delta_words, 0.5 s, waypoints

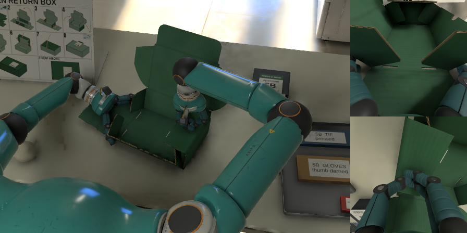R -7 963 817, 3 100 9, -98 1 21, 0, tips 0 -2 142, 12 -2 143, -12 -1 143. L -201 1049 913, 82 39 -43, -48 3 -88, 126, tips 0 102 126, 12 -102 128, -12 -102 129. Base. Camera 1061, -4 75 66, 100 6 0

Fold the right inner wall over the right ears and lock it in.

R left 1 down 2 tipaway 0t500520487i500486492m500485491 L right 1 up 2 near 4 cw 1t500491507i500506505m500508506 B500500500
